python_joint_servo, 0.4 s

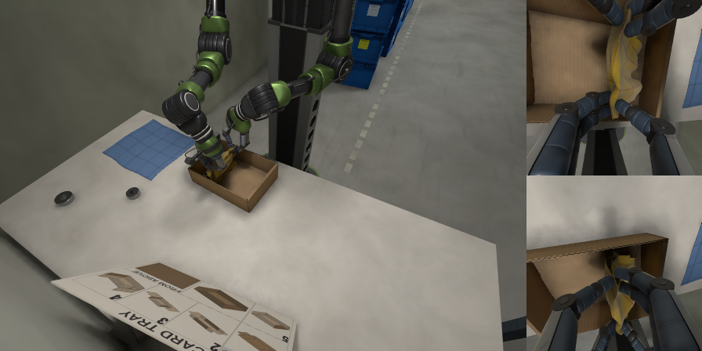R joints -27 24 70 30 -85 119, 531 55 104, -12 -16 -98, 1 -99 16, 0, tips 0 -8 143, 12 8 145, -12 10 146. L joints -12 -12 110 46 -78 99, 422 54 104, 18 -15 -97, 2 -99 16, 2, tips 0 9 145, 12 -10 146, -12 -10 146. Torso joints 730. Base. Camera 888 515 693, -53 -38 -76, -57 82 -2
right.servo_j([-0.467, 0.427, 1.219, 0.531, -1.491, 2.080])
right.gripper.move(0.000)
right.move_thumb(0.000, -0.008, 0.143)
right.move_index(0.012, 0.008, 0.145)
right.move_middle(-0.012, 0.010, 0.146)
left.servo_j([-0.210, -0.205, 1.927, 0.802, -1.364, 1.723])
left.gripper.move(0.002)
left.move_thumb(0.000, 0.009, 0.145)
left.move_index(0.012, -0.010, 0.146)
left.move_middle(-0.012, -0.010, 0.146)
torso.move(0.730)
base.move(0.000, 0.000, 0.000)

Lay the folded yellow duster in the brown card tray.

right.servo_j([-0.562, 0.532, 0.969, 0.436, -1.359, 2.117])
right.move_thumb(0.000, -0.001, 0.140)
right.move_index(0.012, 0.004, 0.143)
right.move_middle(-0.012, 0.002, 0.143)
left.servo_j([-0.025, -0.220, 1.817, 0.959, -1.414, 1.503])
left.gripper.move(0.000)
left.move_thumb(0.000, 0.006, 0.143)
left.move_index(0.012, -0.007, 0.145)
left.move_middle(-0.012, -0.006, 0.145)
